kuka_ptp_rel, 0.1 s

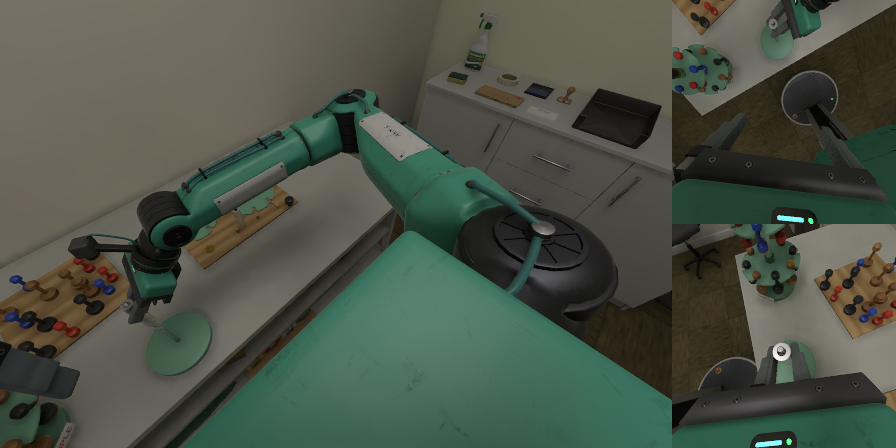R joints 80 30 -95 112 77 -44 1, 506 66 199, 9 64 -76, 99 -12 1, 20. L joints 108 38 -73 134 -60 100 -117, 336 124 430, 0 0 -100, -61 -79 0, 110. Torso joints 702. Base. Camera 109 -54 688, 44 -45 -78, -71 -70 0

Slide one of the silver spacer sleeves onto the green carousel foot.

R: PTP_REL {A1 -1.74, A2 -0.21, A3 -0.70, A4 -1.08, A5 -1.45, A6 1.09, A7 -0.65}
R: GRIP(14.0)
